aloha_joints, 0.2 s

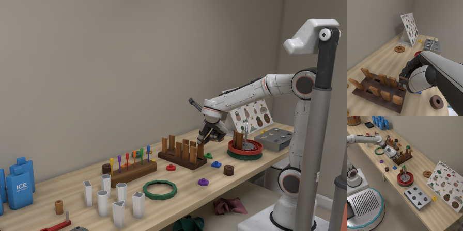R joints -11 -6 124 -69 57 119, 598 -33 124, 47 8 -88, 17 -99 0, 3, tips 22 54 177, 33 79 178, 9 78 178, -14 57 87, -30 57 78. Torso joints 320. Base. Camera -536 1112 734, 73 -62 -29, -64 -77 2
[-0.193, -0.102, 2.171, -1.206, 0.992, 2.072, 0.02, 0.022, 0.054, 0.177, 0.033, 0.079, 0.178, 0.009, 0.078, 0.178, -0.014, 0.057, 0.087, -0.030, 0.057, 0.078, 0.320, 0.000, 0.000, 0.000]

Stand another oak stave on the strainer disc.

[-0.144, -0.185, 2.145, -1.126, 0.996, 1.887, 0.00, 0.023, 0.077, 0.169, 0.031, 0.069, 0.174, 0.008, 0.066, 0.172, -0.014, 0.058, 0.083, -0.030, 0.058, 0.075, 0.320, 0.000, 0.000, 0.000]
